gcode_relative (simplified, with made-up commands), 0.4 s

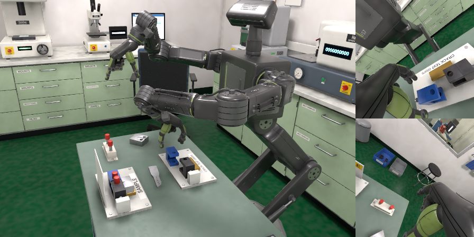R 561 -53 309, 0 0 -100, 100 0 0, 72, tips 15 -12 123, 15 105 124, 6 43 75, -10 40 66, -21 39 60. L 419 126 90, 3 -9 -100, 98 22 1, 67, tips 15 -6 124, 24 -88 125, 6 -88 126, -10 -40 66, -21 -39 59. Base. Camera 729 1055 611, -31 -86 -40, -94 33 2

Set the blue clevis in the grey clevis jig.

T1 G91 G1 X0.0 Y-0.7 Z0.0 A0.0 B0.0 C0.0 S71.7
T2 G91 G1 X1.4 Y-1.7 Z0.3 A4.4 B1.7 C-11.5 S67.7
